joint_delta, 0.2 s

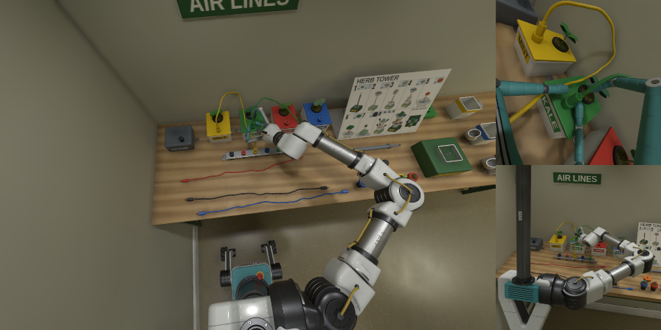R joints 113 53 -94 100 -118 28 -70, 820 -78 108, 77 48 -42, 60 -77 22, 35, tips 0 -25 167, 22 12 168, -17 12 166. Torso joints 131. Base. Camera 314 -14 848, 36 -4 -93, -12 -99 0

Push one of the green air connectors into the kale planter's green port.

R504515501515507503498506t500501501i502501501m492500502 B500500500
